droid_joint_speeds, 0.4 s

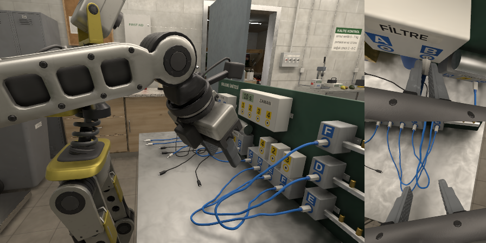R joints 105 114 -94 129 -82 65 -10, 340 -396 286, 54 25 -81, 42 -91 0, 45. L joints 97 49 -109 94 -122 50 61, 614 256 223, 66 0 -75, 0 -100 1, 12. Torso joints 472. Base. Camera 197 -696 445, 20 94 -29, 98 -21 1

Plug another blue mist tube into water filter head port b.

[0.00, -0.02, -0.01, -0.01, 0.00, 0.00, 0.01, 0.59, -0.04, -0.08, 0.02, -0.15, 0.00, -0.06, -0.04, 1.00, 0.000, -0.001, 0.000, 0.000]
